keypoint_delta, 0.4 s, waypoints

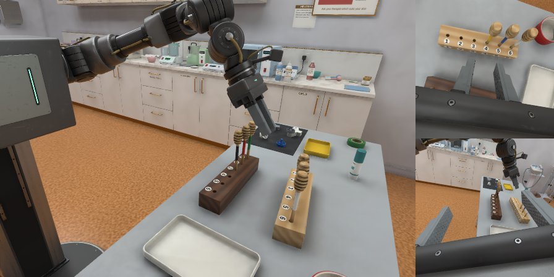R -265 67 243, 52 12 84, 80 -40 -44, 110. L 144 202 514, 50 82 -27, -47 0 -88, 31. Camera 1265, 1 42 91, 100 -3 0

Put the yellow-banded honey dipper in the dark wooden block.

R500500501 L539513462506499504502499506
